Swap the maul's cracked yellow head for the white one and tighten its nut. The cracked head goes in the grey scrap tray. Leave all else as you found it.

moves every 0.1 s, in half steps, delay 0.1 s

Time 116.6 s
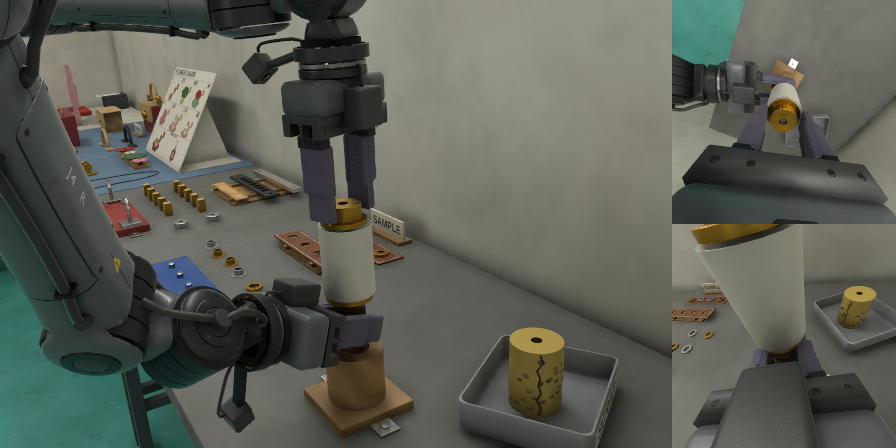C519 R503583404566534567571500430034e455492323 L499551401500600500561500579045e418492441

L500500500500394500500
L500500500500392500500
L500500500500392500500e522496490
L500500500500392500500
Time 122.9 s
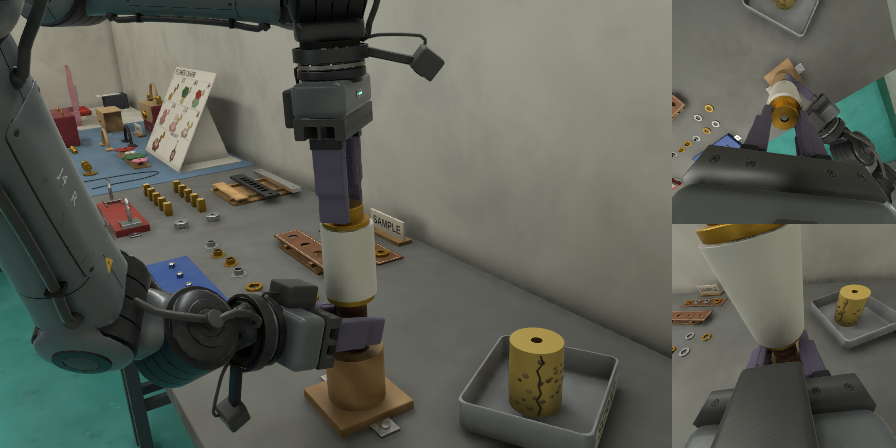C519 R503583403568534565569500428047e454491324 L499551401500600501468500405034e428490438

R498500501
hold
hold
Le483504503
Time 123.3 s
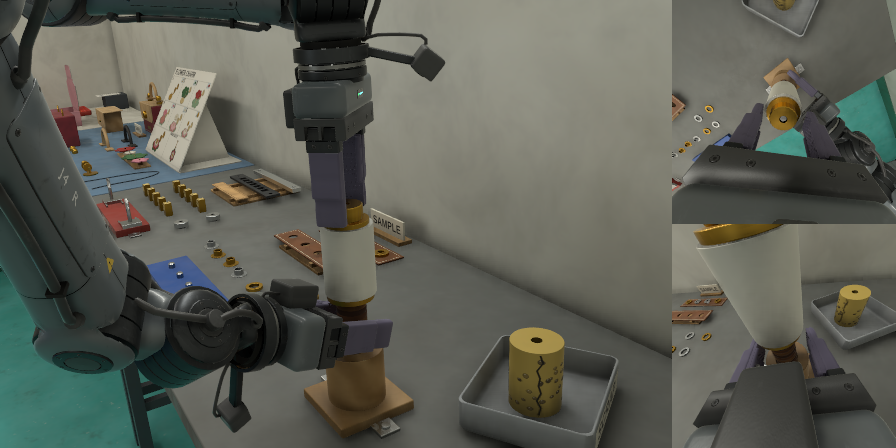C519 R503583404568534565569500428060e454491324 L499551401500600500468500405056e428490438

hold
Le479504503
hold
R497498499500498500500 L497496499e480504502
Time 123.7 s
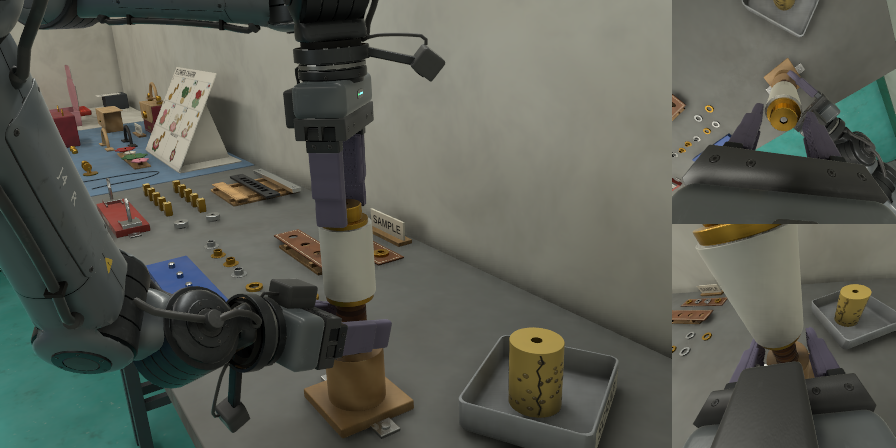C519 R502583404568534565569500428060e454491324 L499551401500600500468500405056e424490438

R486492487500494500500 L500476500499498498500
R470484471 L493458504499496498500
R450476450 L472462523500486500500
R437468439 L445478545501472502500
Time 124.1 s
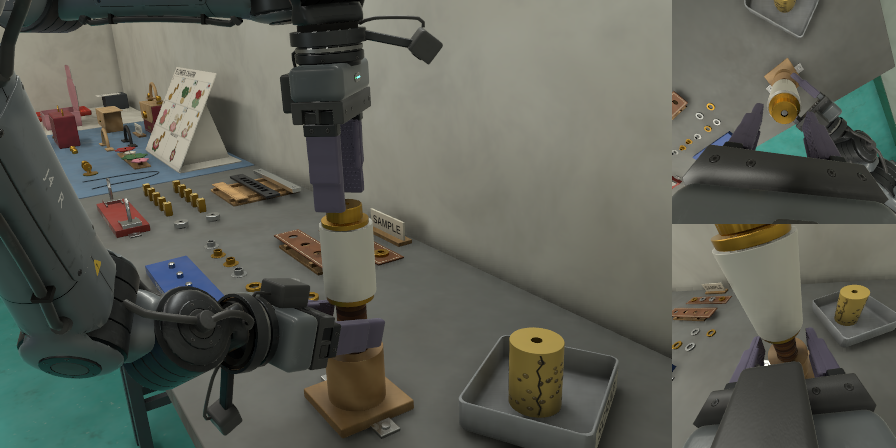C519 R499581401566534567571500430060e453491318 L499546402500600500469500405056e420491436

R433466435 L431490556500466500500
R439468438 L430494559500464500500
R454474453 L433496557500466500500
R468484468 L439498551501468502500
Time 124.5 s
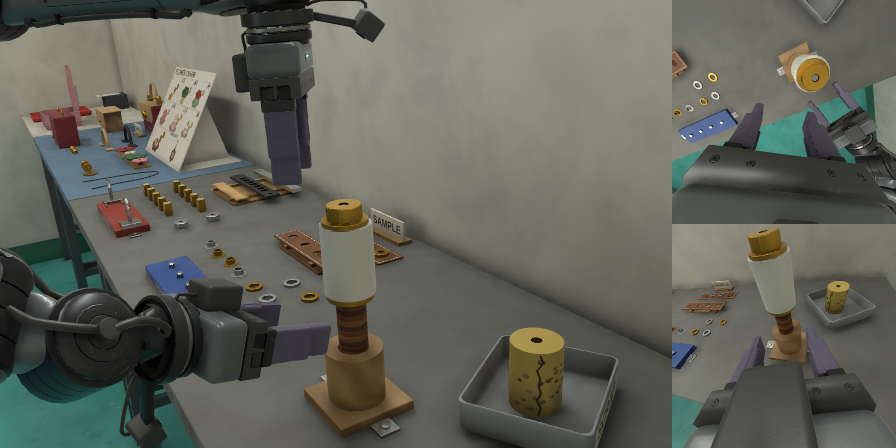C519 R485574387566534567571500430060e447486302 L485543413500600499493499400056e402491436

R485492486 L454498540501476502500
L469498527502484499500
L486500512502492499500
hold
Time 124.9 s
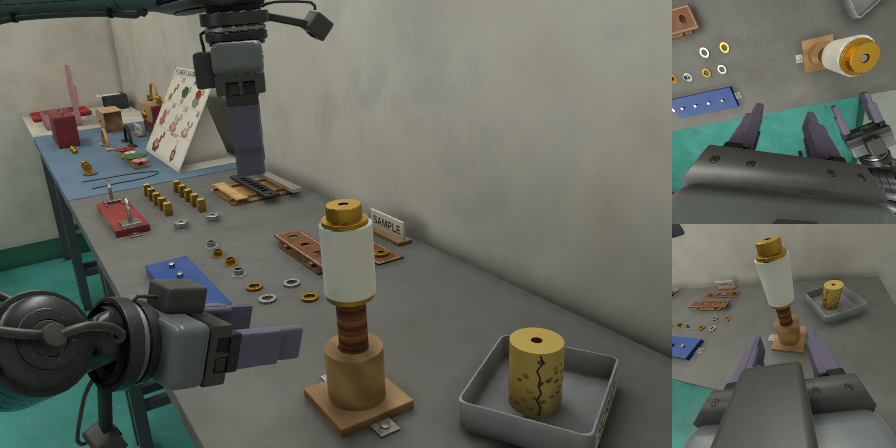C519 R481572383566534567571500430060e445484298 L475542422500600500512500401056e390489438

R502500499 L502500499
hold
hold
hold
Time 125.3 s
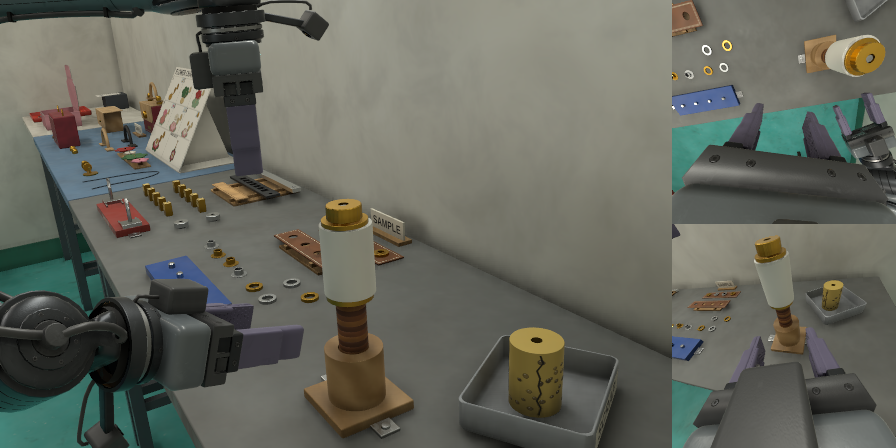C519 R481572383566534567571500430060e445484298 L474542422500600500513500401056e389489438

hold
hold
hold
hold
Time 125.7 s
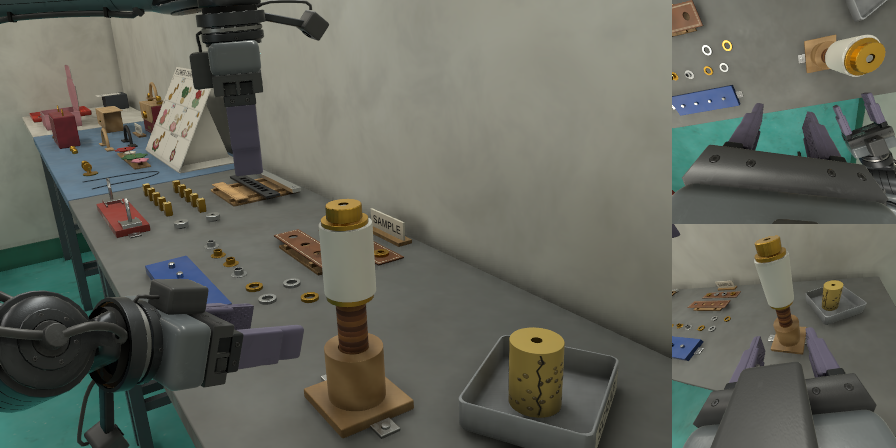C519 R481572383566534567571500430060e445484298 L474542422500600500512500401056e389489438

hold
hold
hold
hold
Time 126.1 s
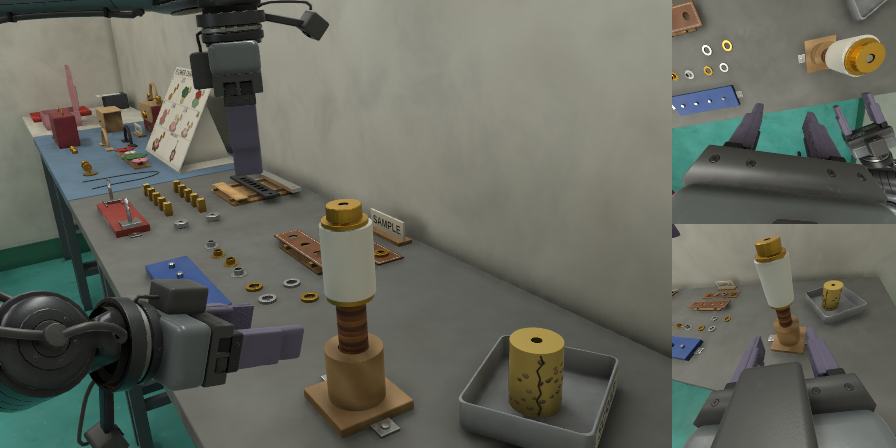C519 R481572383566534567571500430060e445484298 L474542422500600500512500401056e389489438

done
